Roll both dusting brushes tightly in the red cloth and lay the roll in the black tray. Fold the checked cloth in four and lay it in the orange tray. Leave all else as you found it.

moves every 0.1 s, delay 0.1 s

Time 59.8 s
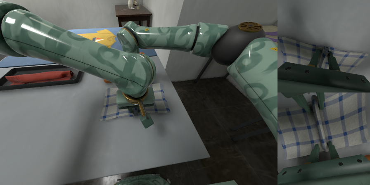C551 R494586324502598480401500489020e559526308 L496585295498599514401500488025e428508288

R500500499499500500490 L500500500500500500490
R500498499500500500490 L500497500500500500491
R500492499500500500494 L500491500500500500492
R500486500500500500494 L501486499500500500494
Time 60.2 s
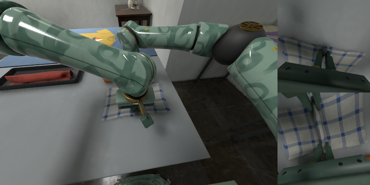C551 R494585323502598479401500489004e559525307 L496583295498599514401500488005e428507287

R500484500 L500485499
R500485499 L500485499
R500491499 L500491499
hold
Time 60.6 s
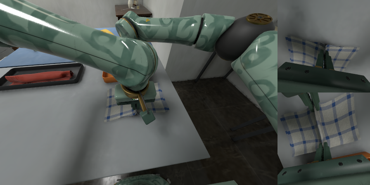C551 R494580324502598479401500489004e559522307 L496578295498599514401500488004e428504285

hold
hold
hold
R501483499500501500500 L499483500500502500500
R502466499500503500500 L498466501500504500500
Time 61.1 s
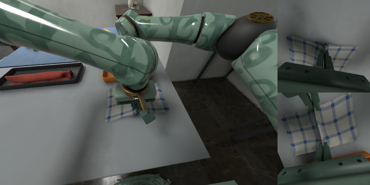C551 R494579323503598479401500489004e559522307 L496578294498599514401500488004e428503285

R503455499501507500500 L497456501501507500500
R504455499501510500500 L495455502501510500500e488486489
R506456502502514500500 L493456506502514501500
R506460504503517501500 L491460509503517501500
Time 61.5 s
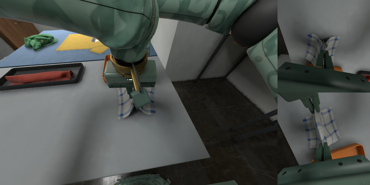C551 R496560324500598480400500501004e560512304 L495559296500599515400500501004e423496280

R506467505504518501500 L491467510504518501500
R506475506504518501500 L490475512505518502500
R505482509505518501500 L489482516505518503500
R504487513506518502500 L489487519506518503500
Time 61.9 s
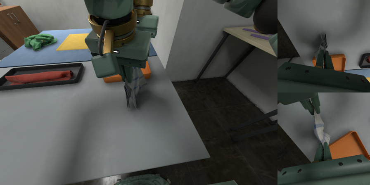C551 R498547326493599487404497527004e565505302 L491546300503598520404497527004e418494277

R503490517506517503500 L489490523507517503500
R501491519506517503500 L488491527507516503500
R500492522507516503500 L488492531508516503500
R499492524508516504500 L488493533508516504500
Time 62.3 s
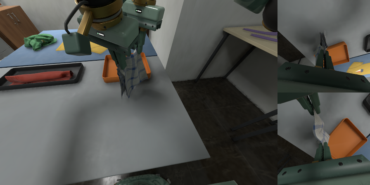C551 R499543334487599499414490550004e567504301 L485542311505596528414490550004e413499278

R499494526509516505500 L488494535509516505500e494520509
R499495527509516505500 L488495537509516505500
R498497527509516506500 L488497538509516506500
R497498526508515506500 L488498537509515506500
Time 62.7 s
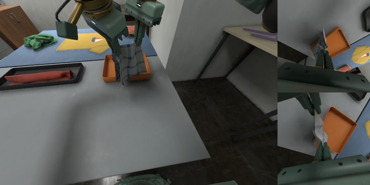C551 R499540345482597514429477567004e568505301 L480539327507592538430477567004e411507281

R498499525508515507500 L489498537509515507500
R497499524509515507500 L489499537509515507500
R497500524509515508500 L490501537509515508500
R496501524509515508500 L491501538509514508500
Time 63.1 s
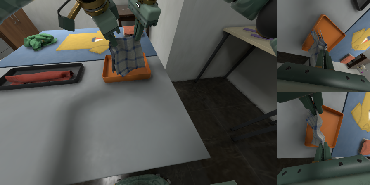C551 R498540356477592531449462577004e568508302 L475539343507588547449462577004e411515284

R496502526509514509500e499514506 L491501540509514508500
R495502528509513509500 L491502541510514509500
R494503533509512509500 L490503545510512509500
R492504535509511508500 L491504546510510508500
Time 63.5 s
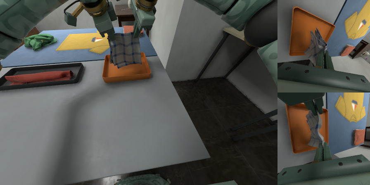C551 R496541368474584547471447580004e568513304 L471541361507582556471447580004e414523288

R492508535508508507500 L492507544509508506500
R492511533507506505500 L493510539508506505500
R494513529505504504500 L494512533507504504500
R495513523504502503500 L495512527505503502500
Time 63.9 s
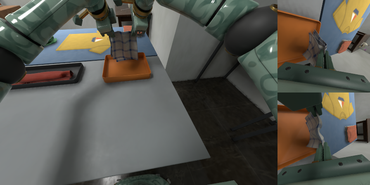C551 R492545383472577558485437576004e562519306 L466545379506577564485437577004e420529290

R496512518504501502500 L497511521504502501500
R497510513503501501500 L499509514
R499513500 L502513500502500500500
R502518487 L503518486
